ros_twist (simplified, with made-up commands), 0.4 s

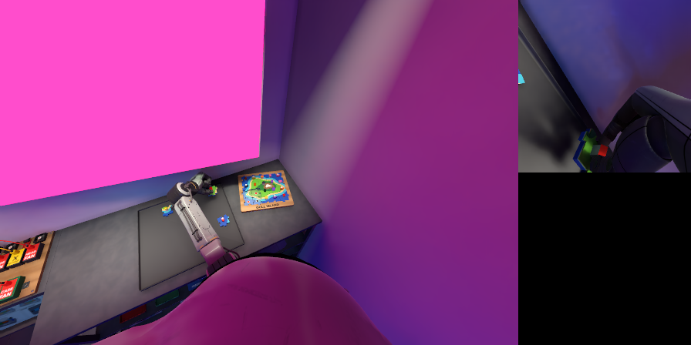R 608 353 89, 30 -43 -85, 87 50 6, 4, tips 20 39 149, 21 72 150, 8 52 81, -13 49 71. Base. Head 9 50. Camera 107 11 868, 64 10 -76, 15 -99 0

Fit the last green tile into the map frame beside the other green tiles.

twist: {linear: {x: -0.156, y: -0.023, z: 0.000}, angular: {x: -0.02, y: 0.02, z: -1.01}}
gripper: {position: 0.000}
thumb: {thumb_x: -0.002, thumb_y: 0.009, thumb_z: -0.003}
index: {index_x: 0.000, index_y: -0.009, index_z: -0.003}
middle: {middle_x: 0.000, middle_y: 0.004, middle_z: -0.008}
ring: {ring_x: 0.000, ring_y: 0.004, ring_z: -0.006}
cmd_vel: {linear: {x: 0.000, y: 0.000}, angular: {z: 0.000}}
head: {pan: 0.00, tilt: 0.00}
